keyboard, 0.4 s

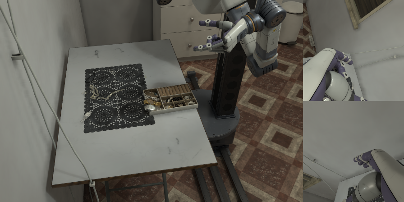R -178 477 1341, 8 11 -99, -99 13 -7, 96, tips 15 -12 123, 21 106 124, 4 106 125, -13 107 122, -28 104 102. L 142 439 793, -94 15 31, 24 -36 90, 59, tips 15 4 124, 15 -97 125, 6 -44 75, -10 -40 67, -21 -39 60. Base. Camera 858, -1 66 75, 100 2 0

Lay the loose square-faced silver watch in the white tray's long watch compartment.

L> a32 f29 w4 k12 e7 j4 x26 thumb 1 -16 -17 index 1 17 -18
